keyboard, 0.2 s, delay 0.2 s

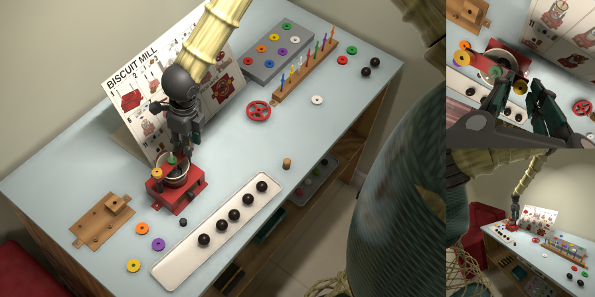R -92 1103 772, 0 100 -1, 46 0 89, 34. Base. Camera 2062, 0 83 56, 100 0 0

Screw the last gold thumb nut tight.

> f1 e15 x18
